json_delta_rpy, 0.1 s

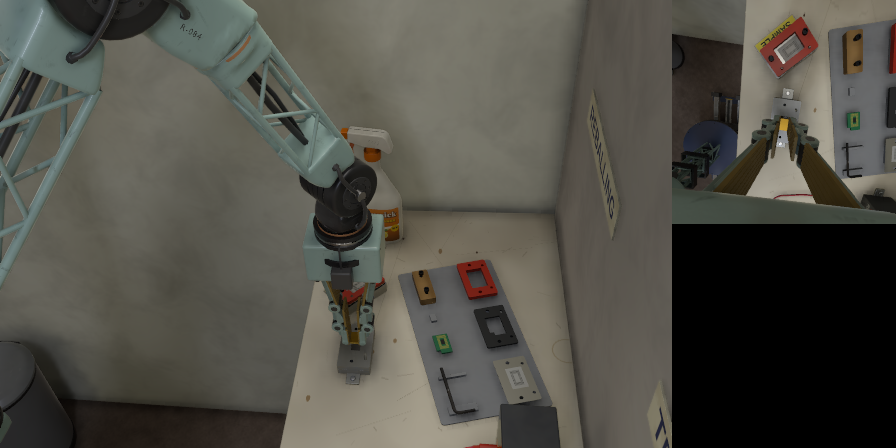R 504 519 63, 0 0 -100, 100 3 0, 15. Camera 691 -274 1059, -18 72 -67, 98 16 -9

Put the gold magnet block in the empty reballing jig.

{"arm": {"position": {"x": 0.0, "y": 0.0, "z": -3.7}, "grip": 0.07}}
